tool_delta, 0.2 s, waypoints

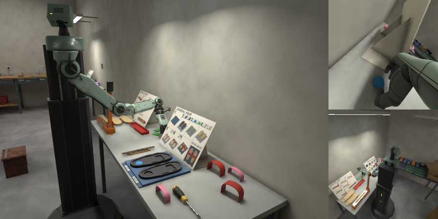R 15 617 1530, 0 100 0, 34 0 -94, 33, tips 21 20 133, 21 93 135, 8 53 89, -13 48 79. Base. Camera 644, 0 26 97, 100 -1 0

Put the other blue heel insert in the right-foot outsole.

R499500516501499500500t500500500i500500500m500500500r500500500 B500500500
